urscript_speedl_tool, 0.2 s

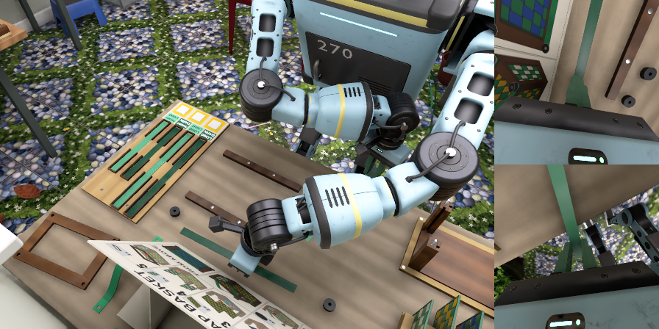R 333 736 572, -1 100 -1, -69 0 73, 18. L -11 733 326, -23 97 12, 48 0 88, 0. Base. Camera 758, 0 78 63, 100 0 0

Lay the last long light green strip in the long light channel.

speedl(in_tool([0.051, 0.080, -0.115, 0.01, 0.15, -0.07]), a=5) # right
rq_move(222) # right
speedl(in_tool([-0.012, 0.003, 0.040, 0.00, 0.00, 0.00]), a=5) # left
rq_move(254) # left
set_base([0.000, 0.000, 0.00])
